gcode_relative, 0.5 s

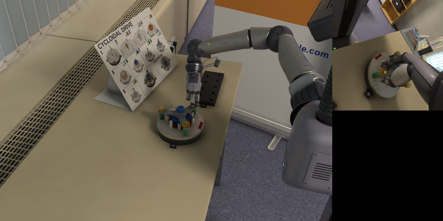R 445 -312 91, 1 0 -100, -15 99 0, 17, tips 5 23 103, 20 51 105, 5 55 105, -8 34 50. Base. Camera 233 772 903, 23 -76 -61, -96 -29 0

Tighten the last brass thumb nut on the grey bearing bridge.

G91 G1 X0.4 Y-0.1 Z-0.1 A-0.1 B0.4 C-2.9 S3.0
M100 (thumb) 1.4 -0.1 -0.5
M100 (ring) 0.0 1.0 -1.1
